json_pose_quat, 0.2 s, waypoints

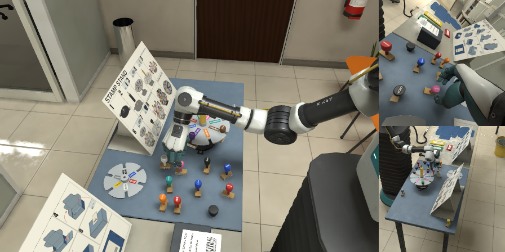R 504 -263 91, 0 0 -100, 23 97 0, 34, tips 15 22 125, 24 71 125, 6 71 125, -10 40 66, -22 39 60. Base. Camera 371 357 888, 11 -70 -71, -99 -14 -1
{"arm": {"position": [0.504, -0.263, 0.091], "rotation": [0.001, 0.117, 0.993, -0.001], "gripper": 0.034, "thumb": [0.015, 0.022, 0.125], "index": [0.024, 0.071, 0.125], "middle": [0.006, 0.071, 0.125], "ring": [-0.010, 0.040, 0.066], "little": [-0.022, 0.039, 0.060]}, "base": [0.000, 0.000, 0.000]}

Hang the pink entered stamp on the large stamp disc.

{"arm": {"position": [0.504, -0.263, 0.076], "index": [0.023, 0.070, 0.125], "middle": [0.006, 0.070, 0.125], "little": [-0.021, 0.039, 0.060]}, "base": [0.000, 0.001, 0.000]}
